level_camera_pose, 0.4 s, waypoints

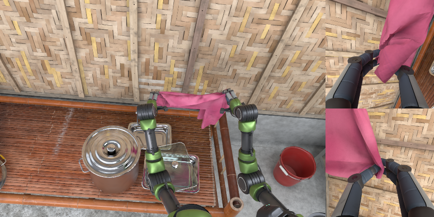R 412 1117 950, -25 19 95, -23 -96 13, 0, tips 0 -4 145, 12 4 146, -12 5 148. L 51 1198 978, 18 23 96, 9 96 -25, 0, tips 0 7 145, 12 -5 147, -12 -4 147. Camera 1783, 6 80 60, 100 -7 0
R603779487475519595477404513000t500500500i500500500m500500500 L513799495518523596509596475000t500500500i500500500m500500500

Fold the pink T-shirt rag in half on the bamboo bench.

R597770485477513596451413500000t500530481i500479487m500474485 L517815490516520597539589476000t500470481i500525486m500523487
